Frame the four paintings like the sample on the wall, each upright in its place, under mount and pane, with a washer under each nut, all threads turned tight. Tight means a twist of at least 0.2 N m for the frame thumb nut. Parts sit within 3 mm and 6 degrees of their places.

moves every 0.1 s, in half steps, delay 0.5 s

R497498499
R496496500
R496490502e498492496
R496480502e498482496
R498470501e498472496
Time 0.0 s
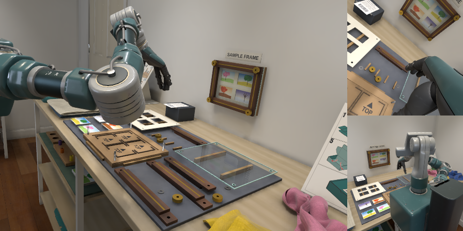C516 R482538465500600499578500563096t515488623i521606624m504606625r487607622l472604602e474526377

R497462499e500468496
R497454499e499460498
R496448502e500454500
R496446502e500452500
R496448502e499452498
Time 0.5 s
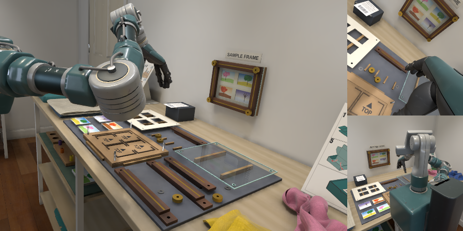C516 R482535465500600499578500563096t515488623i521606624m504606625r487607622l472604602e474525377

R497452499e498456496
R497462499e498462496
R497462499e497462495
R496460502e498460496
R496462502e499462498
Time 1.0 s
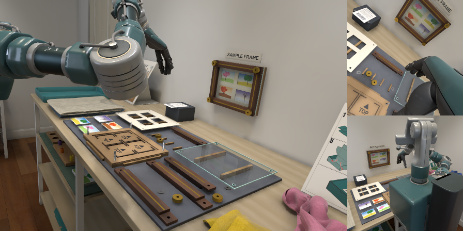C516 R482523465500600499578500563096t515488623i521606624m504606625r487607622l472604602e475514377

R496458500e498462496
R497460499e498462496
R497458499e498462496
R496462502e499464494
R496456502e498458496
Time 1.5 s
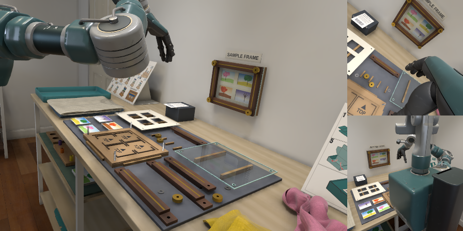C516 R482513465500600499578501563096t515488623i521606624m504606625r487607622l472604602e475503377

R496458502e499458498
R496454500e498458496
R496460500e499464494
R497460499e497462495
R497460499e498460496
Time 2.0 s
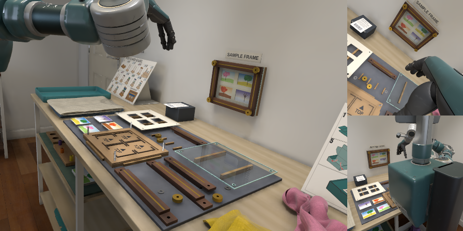C516 R482502465500600499578500563096t515488623i521606624m504606625r487607622l472604602e475493377

R496456500e498458496
R496456502e498458496
R496458502e499460498
R496458502e499462494
R496454500e498458496
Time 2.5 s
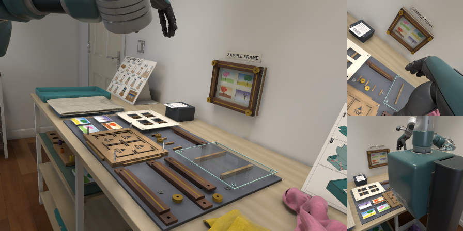C516 R482492465500600499578500563096t515488623i521606624m504606625r487607622l472604602e475482377

R496456500e498458496
R496460500e499464494
R496466502e497462495
R496472502e498464490
R497480499e496474491
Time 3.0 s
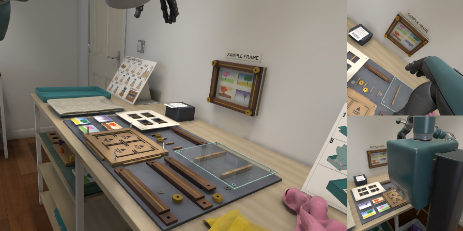C516 R482481465500600499578500563096t515488623i521606624m504606625r487607622l472604602e475472378

hold
R496496500
hold
hold
hold
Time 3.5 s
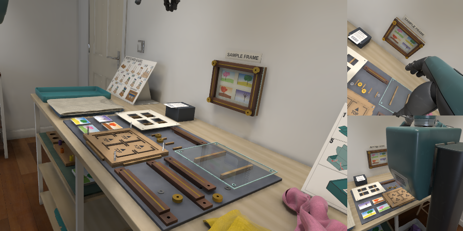C516 R482472465500600499578501563096t515488623i521606624m504606625r487607622l472604602e474461377

B500500501
B499498508
B497494518
B495490530
B494487540
B493484549
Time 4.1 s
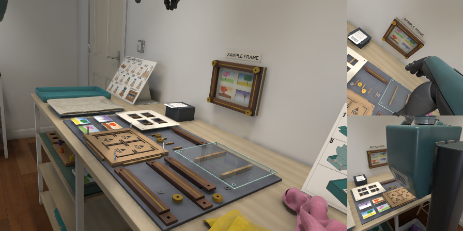C516 R482472465500600499578501563096t515488623i521606624m504606625r487607622l472604602e474460377

B492481558
B491478566
B490476573
B490474578
B489473581
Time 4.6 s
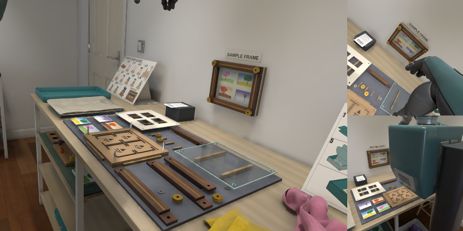C516 R480471470500600499573500569096t515488623i521606624m504606625r487607622l472604602e479460382

B489473583
B489473585
B489472585
B489473583
B489474578
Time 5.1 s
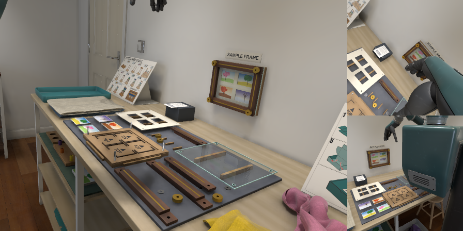C516 R471471487500600499554501584096t515488623i521606624m504606625r487607622l472604602e490460401

B490476573
B491478568
B492480561
B493483552
B494486542
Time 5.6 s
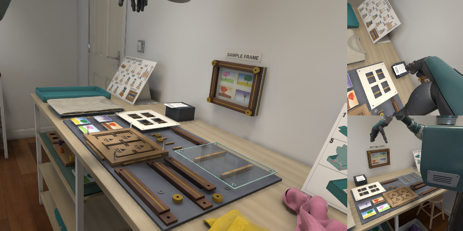C516 R454471504500600499527501596096t515488623i521606624m504606625r487607622l472604602e498460428

B495490532
B496493522
B498497511
hold
hold
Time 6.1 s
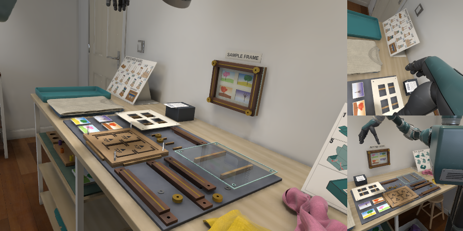C516 R438471514500600499504501600096t515488623i521606624m504606625r487607622l472604602e499460450

hold
hold
hold
hold
Ri501500500r500487501l500497502
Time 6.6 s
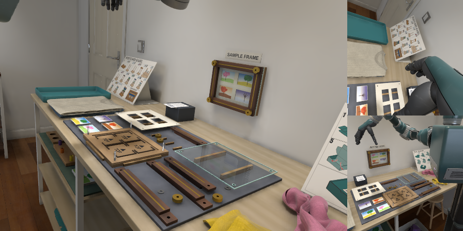C516 R432471515500600500497500600096t515488623i521606624m504606625r487607622l472604602e498460456

Ri502500500m501500500r500460494l502476507
Ri502500500m502500500r502439468l506444494
Rm502500500r503450451l507440465
Rr502477458l504464454
Rr501496479l501492468
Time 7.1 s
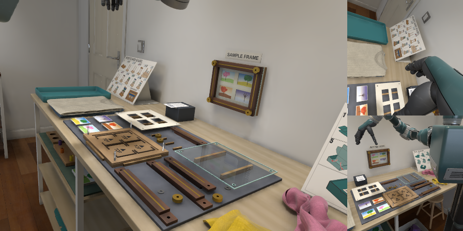C516 R433471515500600500497500600096t515488623i521606624m504606625r487606622l472604602e498460456

Rr500500494l500501486
Rt500501500i500497501m500499500r500500494l501501494
R497512493500504500500t500506501i500490501m500493500
R495530489500508500500t500511501i500486501m500488500
R494560483500516500500t500508501i501493500m500488500
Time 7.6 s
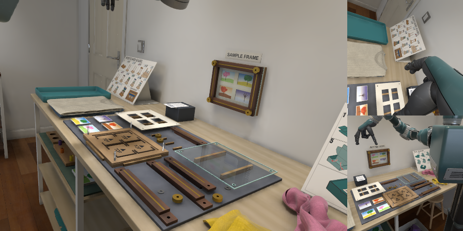C516 R432471515500600500497501600096t515488623i523606624m506606625r490540574l478538568e498460456

R494582478500522500500t500506500i501496500m500495500
R492600473500526500500t500503500i501500500
R491604471500528500500t500513501i499494500m500495500r500501498l500500499
R491606471500528500500t500503500i500499500m500497500r500501500l500500501
R492606473500528500500t500512500i499495500m500494500r500500499l500500499
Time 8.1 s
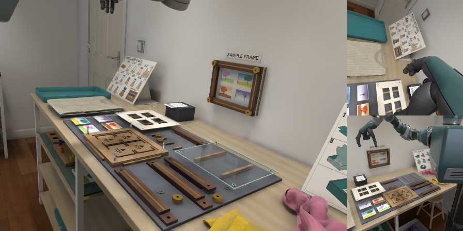C516 R432475514500600500501500600084t515496624i523593626m506597625r490540566l479539559e498461455

R491606471500528500500t500496500i500502500m500501500r500500501l500500501e495536498
R491606471499528498500
R493604470501528497500
R491604471502528499500
R493604470500528500500t500499499
